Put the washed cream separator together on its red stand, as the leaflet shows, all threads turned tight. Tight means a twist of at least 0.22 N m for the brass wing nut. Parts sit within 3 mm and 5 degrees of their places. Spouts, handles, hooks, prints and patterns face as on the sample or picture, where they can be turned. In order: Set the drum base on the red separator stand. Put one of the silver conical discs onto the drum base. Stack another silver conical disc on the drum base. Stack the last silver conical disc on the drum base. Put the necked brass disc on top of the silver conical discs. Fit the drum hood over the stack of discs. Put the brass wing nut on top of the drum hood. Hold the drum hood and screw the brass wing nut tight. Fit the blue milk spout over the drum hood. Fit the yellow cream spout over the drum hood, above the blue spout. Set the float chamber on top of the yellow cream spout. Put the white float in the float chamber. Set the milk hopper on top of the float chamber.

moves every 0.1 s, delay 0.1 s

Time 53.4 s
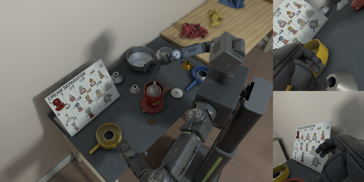C553 R518781500457545422410476536055t513505604i520573605m505573605r491534556l482533550e631760539 L480820391491598518542519411019t513477605i520445605m505445605r492466555l482468550e521730317

L501504502500511501500
L501507503501517501500
L500509504502519501500
L500513505502517500500
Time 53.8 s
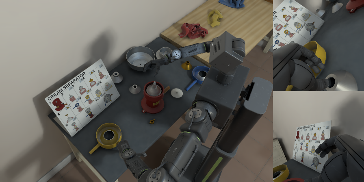C553 R518781500457545422410476536055t513505604i520573605m505573605r491534556l482533550e631760539 L480821392493598518534519408019t513477605i520445605m505445605r492466555l482468550e519731318

L500516507501512500500
L501517506
L501515505
L501509503
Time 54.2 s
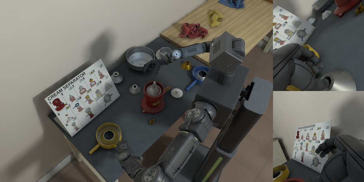C553 R518781500457546422410476536055t513505604i520573605m505573605r491534556l482533550e631760539 L480826394496598520519521404019t513477605i520445605m505445605r492466555l482468550e516735321

hold
L501501501
Lt500499499
hold
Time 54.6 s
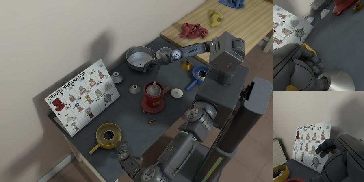C553 R518781500457545422410476536055t513505604i520573605m505573605r491534556l482533550e631760539 L480828395496598520518521404019t512477605i520445605m505445605r492466555l482468550e515737322

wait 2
Lt500499500i500502500m500502500
Lt500497500i500504500m500504500
hold
Li500504500m500504500
Lt500498500i500504500m500504500
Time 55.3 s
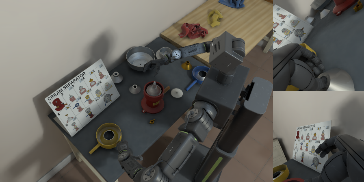C553 R518781500457545422410476536055t513505604i520573605m505573605r491534556l482533550e631760539 L480828395496598520518521404012t513474604i520449605m505449605r492466555l482468550e515738322

Lt500498500i500504500m500504500
Lt500497500i500505500m500504500
Li500505500m500504500
Lt500502500m500499500
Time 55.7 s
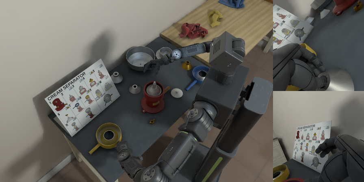C553 R518781500457545422410476536055t513505604i520573605m505573605r491534556l482533550e631760539 L480828395496598520518521404007t513472604i520453606m505453605r492466555l482468550e515738322

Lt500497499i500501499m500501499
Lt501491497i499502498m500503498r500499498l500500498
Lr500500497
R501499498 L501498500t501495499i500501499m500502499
